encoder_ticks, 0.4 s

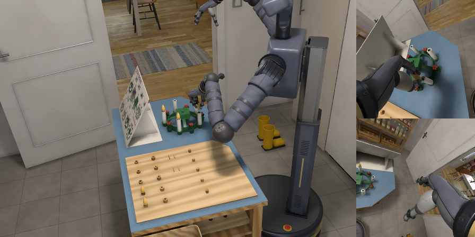R joints 125 45 -81 107 -89 97 -118, 481 -167 481, 0 0 -100, 100 0 0, 96, tips 15 -12 123, 21 106 124, 4 106 125, -13 107 122, -28 104 102. L joints 35 47 -43 134 40 -84 39, 438 144 139, 1 0 -100, -92 40 -1, 10, tips 15 -34 124, 24 -58 126, 6 -60 125, -10 -43 55, -22 -42 51. Torso joints 744. Base. Camera -154 1746 1161, 35 -77 -54, -93 -36 -8
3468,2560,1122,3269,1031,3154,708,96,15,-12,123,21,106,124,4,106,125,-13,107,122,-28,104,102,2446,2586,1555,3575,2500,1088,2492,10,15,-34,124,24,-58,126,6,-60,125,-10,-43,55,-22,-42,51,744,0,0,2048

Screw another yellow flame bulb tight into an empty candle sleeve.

3468,2560,1122,3269,1031,3154,708,96,15,-12,123,21,106,124,4,106,125,-13,107,122,-28,104,102,2436,2582,1548,3565,2491,1099,2490,0,17,-47,120,22,-51,123,6,-54,123,-10,-44,55,-21,-42,51,744,0,0,2048
